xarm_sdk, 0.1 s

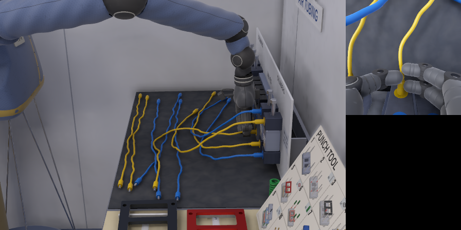R 929 -197 53, 6 -1 -100, 1 100 -1, 0, tips 0 -12 158, 15 6 160, -15 11 159. Base. Camera 773 -1792 821, -5 91 -40, 100 4 -3
arm.set_servo_cartesian([928.7, -196.6, 52.7, -179.7, 3.4, 179.6])
arm.set_gripper_position(0)
arm.move_thumb(0.0, -12.3, 158.2)
arm.move_index(15.2, 6.5, 159.8)
arm.move_middle(-15.2, 11.4, 158.6)
base.move(0.0, 0.0, 0.0)

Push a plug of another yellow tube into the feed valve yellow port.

arm.set_servo_cartesian([929.2, -196.1, 53.2, -179.6, 3.2, 179.6])
arm.move_thumb(0.0, -7.3, 154.3)
arm.move_index(15.2, 3.5, 156.8)
arm.move_middle(-15.2, 8.4, 156.7)
